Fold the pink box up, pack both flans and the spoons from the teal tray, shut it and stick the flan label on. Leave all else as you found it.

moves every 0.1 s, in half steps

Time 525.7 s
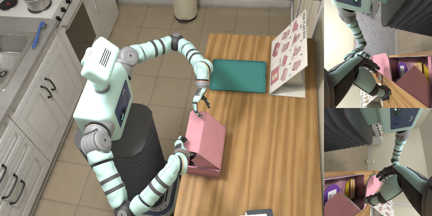C555 R482842429547581536461482591056t512505605i518574606m504573605e417835356 L504842478537581455569509572055t513495605i518427605m503427605e473820576

R468494535500528545500 L529494448524466530500
R466494537500528545500 L526498444523468532500
R467494539500526545500 L524506444525470534500
R469496539500522543500 L524516443525470534500
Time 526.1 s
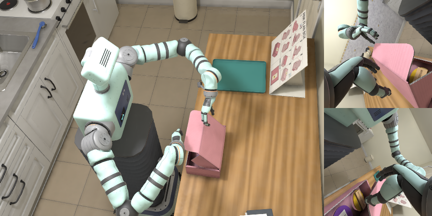C555 R474842438520594527493474596056t512505605i518574606m504573605e421829354 L510844465520597483544507590055t513495605i518427605m503427605e483814560

R471498538497520539500 L521524441523468534500
R475504539487518537500 L520532443521470535500
R479512541477514537500 L517536450516474531500
R482524542468510537500 L508538466510482522500
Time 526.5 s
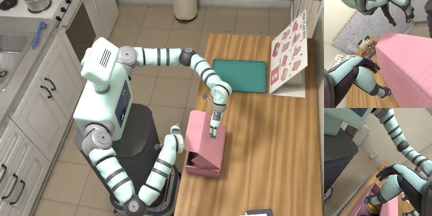C555 R468845446495599513511488599056t512505605i518574606m504573605e430822357 L514852454496600500523501597055t513495605i518427605m503427605e487813541

R484534542464510535500 L493536485506490511500
R485538538465508529500 L474534501503496504500
R488542531470506522500 L459530508
R501540516484504513500 L457526510e490534522
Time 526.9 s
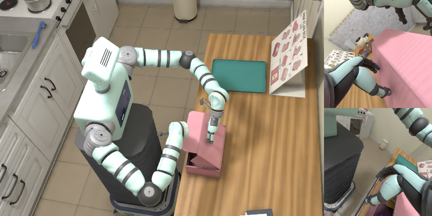C555 R466855452474596490516515598056t512505605i518574606m504573605e444816367 L509860454493600502520499598055t513495605i517427605m503427605e487817540

R515538503494502501500 L463526507e489532516
R516540497497500486500 L478516502
R509542496495500474500e486538501 L490504500500500500500
R509542496494500467500 Li502500501
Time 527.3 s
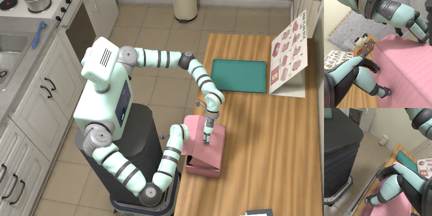C555 R469864451486598487518516597056t512505605i518574606m504573605e444822369 L505863454493600502520500598055t513495605i517427605m503427605e485821542

R516540497493500463500
R522536496494500467500
R527534495495500474500 Li502499500
R535530491496500480500 Li503499500
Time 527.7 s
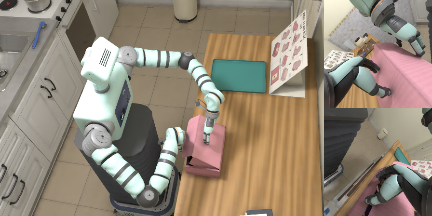C555 R475873450508598482521516597056t512505605i518574606m505573605e441829369 L505862454493600501519500598055t513495605i517427606m503427605e485821542

R537522491497502482500
R524510495m497501500
Li503498500
hold
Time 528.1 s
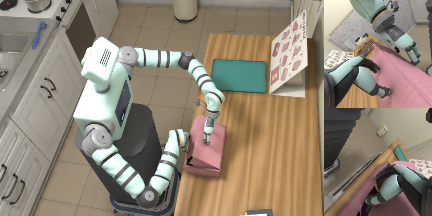C555 R479876449513597481522516596056t513505605i518574606m505574606e440832369 L505862454493600501519500598055t513495605i517427606m503427605e485821542

Rm496500499 Li503498499
hold
R504496499
R506498501 L494502501
L486512503
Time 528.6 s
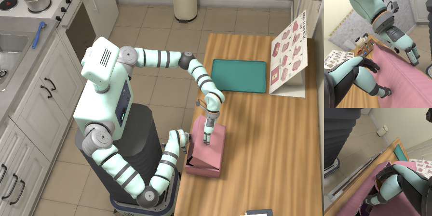C555 R480877449513597481522516596056t513505605i518574606m503573605e440832370 L506862454493600501519500598055t513495605i517426604m503427605e485821542

R502494502 L478522504500504502500i503499501
Rm498501500 L474528505
R500492500m498501500 L476530505502504500500i503499501
L480528504
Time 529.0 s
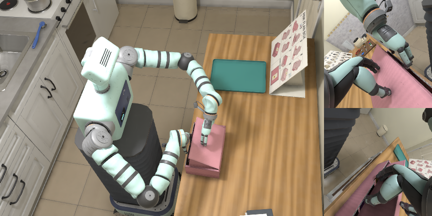C555 R480876449513597481522516596056t513505605i518574606m502574605e440832370 L502868455493600501521501598056t513495605i518426605m503427605e484825544

R496492501 L482528503
R477482498 L486526503i502500500
R460472491m499500501 L488522502i502501500
R462468471504500499500m500500501 L490520502
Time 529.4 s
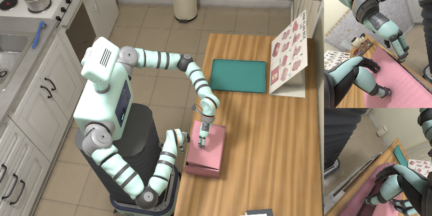C555 R476873449514597481523516596057t513505605i518574606m501574605e438830367 L499873456493600501521501598056t513495605i520425605m503427605e483828545

R469464447510498500500m502499500 L492520502i500501500
R472462420516498501500 L494520501
R471464400520498500500e389462420 L494520501i499501501
R471468392524498499500 L494520501i498501500
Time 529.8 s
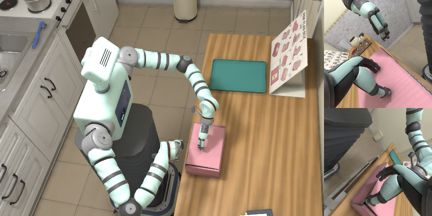C555 R470866432515599492521504598056t513505605i518574606m503573605e421823352 L498878456493600501522500598055t513495605i520426605m503427605e482830545

R473472393526498499500i500498500m500498500 L496518501
R479478402526502497500t500501500m500499500
R485484411526508497500t501510500i500493500m500496500 L499508504m501498502
R492488416528518499500t500503500i500497500m500497500
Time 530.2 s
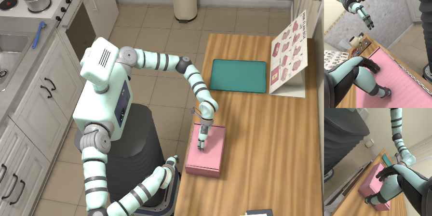C555 R465862413517598509522487597054t513505605i518572606m503572605e396812343 L498879455494600501522501598055t512495605i518427605m503428604e481831545

R498492417528528499500t500502500i500497500m500496500 Lm501497502
R503494422530536496500t500501500i500498500m500498500
R506494427530542496500t500509499i500493500m500497500e432516507 Lm501497502
R510494433530544496500t500503500i500498500e433544513 Lt500501499
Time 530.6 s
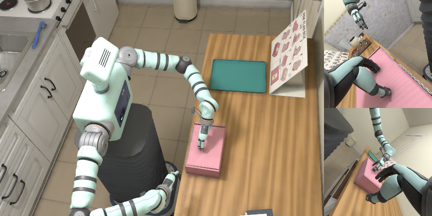C555 R466860394524593528545463582043t513512605i518567606m503568605e379810343 L498879455494600501521501598054t513494605i518427605m503428604e481831545

R509496441528542497500t500509499i500493499m500495500e440556518
R505498462516528499500t500498500i500502500m500499500e464538513 L496508503m501496502
Ri500502500e489516506
R502498500
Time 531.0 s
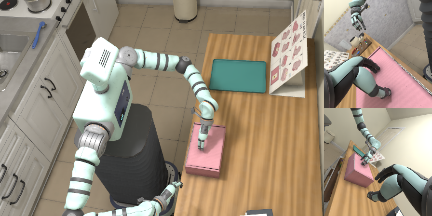C555 R467860386531588534559453566036t513516605i518564605m503565605e371818345 L498879455494600500521501598055t513495604i518427605m503428604e481831545

Lt500500501
hold
Lm501495503
R498496502
R499496504 Lt500499500
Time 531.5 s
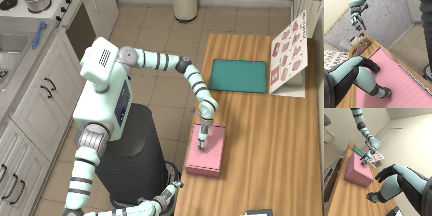C555 R467860386532588534560453565040t513513605i518566605m503566605e371818345 L498879455494600500521501598055t513495605i518427605m504428605e481831545

hold
Lm500494502
Lm500493502
hold
R527496511507512495500t500502500i500499500 L496494503
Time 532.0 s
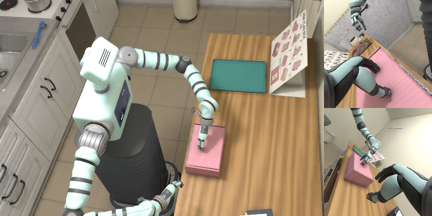C555 R468860387533588534560453564040t513513605i518566605m503566605e371818345 L498879456494600500521501598055t513494605i518427605m503427606e481831545

R572494527520532488500t500508499i500495499m500498499 L498464502
R595492529521544482500t500503500i500498500m500498500e545536502 L501442504t500499500i500501500m500501499
R590492513512550479500t500504500i500497500 L503440516500500500500t500489500i500507500m500509498
R576494492502550477500t501515496i499490498m500494499 L507448535496500501500t500499500i500502500m500497498
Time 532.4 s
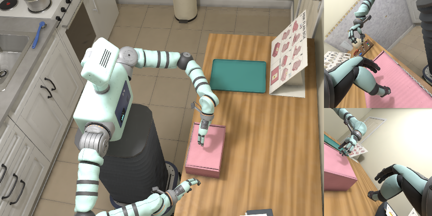C555 R488859389554579530570438536033t513518604i518562605m503564605e380824345 L499869458493600501521501598048t513490605i518430605m503427606e483826547

R562494474493550473500t500501500i500498500m500497500e555460487 L513452559494500499500t500498500i500502500m500499499
R552496455486552470500t500508498i500495499m500497499e546478493 L522458581490500500500t500499500i500502500m500504500
R550498442482552471500t499492502i500504501m500500501e536520505 L530462602488500500500m500506500
R554504433482552471500e532556516 L532472616485500499500t500497500i500504500m500506500
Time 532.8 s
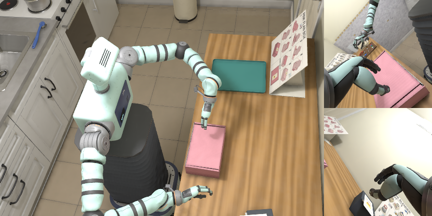C555 R502859378575566499565426517025t513522604i518559605m503561605e390821344 L505860476494600492521509597045t513489605i518433605m503429606e479822562

R561510423485552472500i500503501 L536478621485500499500t500497500m500505500
R567520414485552474500 L536484623485500499500t500497500i500503500m500505500
R571532401483554477500 L536490623485502499500m500505500
R554530418487544484500 L529494596488502500500t500494499i500505499m500502499
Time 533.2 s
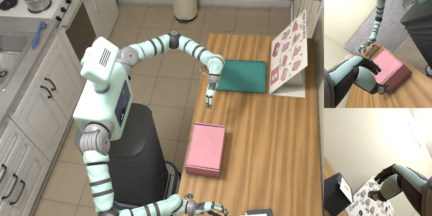C555 R517864357578550463555416503031t512518605i518561605m503561605e400838352 L513857502496598481522519596038t513486605i518436605m504434605e470820580

R521516463493522493500 L513496546t501487498i500509499m500504499
R502502491 Lt499500500i500499500m500501500
Lt499504500i500497500
R496498499 Li500495501
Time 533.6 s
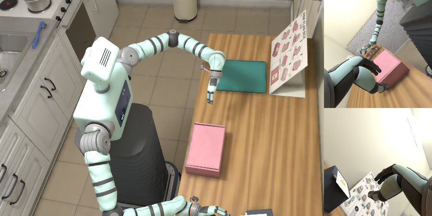C555 R518865354577547458553415502031t512518605i518561605m503561605e403841355 L514857505495598480522521595034t513483604i518437605m504436605e468819582

Lt500503500
hold
R500498500 L500500502
R500498498 L500500502
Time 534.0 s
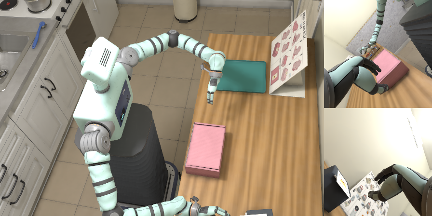C555 R518865354577548457553415502031t512518605i518561605m503561605e403842355 L514857505495598480522521595036t513485604i518436606m504436605e468819582

hold
hold
hold
R502514498512480498500
R509532496522462498500t500501500
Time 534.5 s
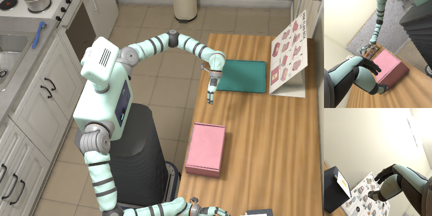C555 R519867354580548464552415502031t512518605i518561605m503561605e403841354 L514857505495598480522521595036t513485604i518436606m504436605e468819582

R517544495523460502500
R525548493519468502500
R538550499513482502500
R549544503i500499500m500499500
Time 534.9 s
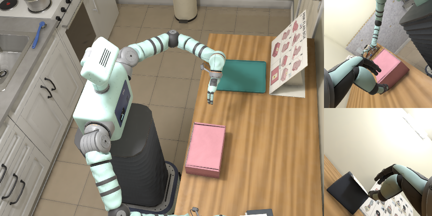C555 R524876353585552488552415503030t512518605i518561605m503561605e412841357 L514857505495598480522521595036t513485604i518436606m504436605e468819582

R550526505
R546508505m500499500
R538500505
R529498503t500504500i500497500m500497500
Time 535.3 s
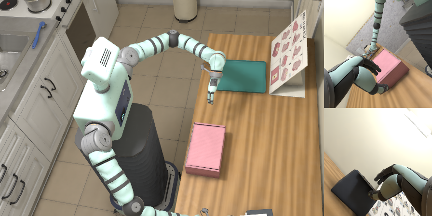C555 R536882354585552490552415503029t512519605i518560605m503560605e424842364 L514857505495598480522521595036t513485604i518436606m504436605e468819582

R516498501t500506500i500495500m500495500
Rt500506500i500495500m500495500
Rt500505500i500494500m500495500
Rt500505500i500494500m500495500
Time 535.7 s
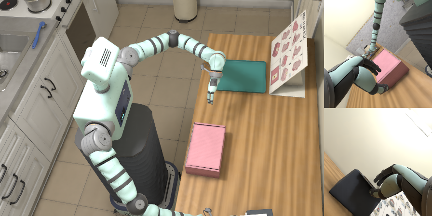C555 R538882354585552490553415502017t513525605i518554605m503555605e427842366 L514857505495598480522521595036t513485604i518436606m504436605e468819582

Rt500505500i500494500m500495500
Rt500505500i500494500m500495500
Rt500505500i500494500m500495500
Rt500506500i500494500m500494500
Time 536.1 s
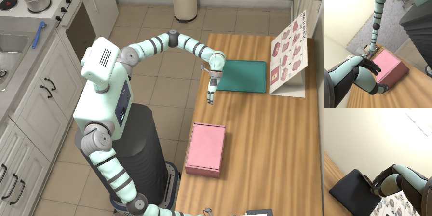C555 R538882354585552490553415502005t513530605i518547606m503549606e427842366 L514857505495598480522521595036t513485604i518436606m504436605e468819582

Rt500506500i500494500m500494500
R496492501t500504499i500497499m500498499
R492472502t502513494i499489495m500497497
R485450499t503525487i498482491m501493495
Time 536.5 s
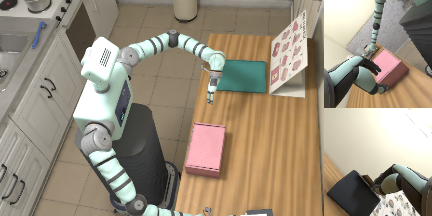C555 R538880354585552490553415502000t512534605i518542605m503544605e425841364 L514857505495598480522521595036t513485604i518436606m504436605e468819582

R463420497t505533479i498479487m501490494e439474447
R447400500500500500500i498481488e422468442
R442412515t506532481i497479487m500489494e427478457
R446436537t506530482m499488494e440488475
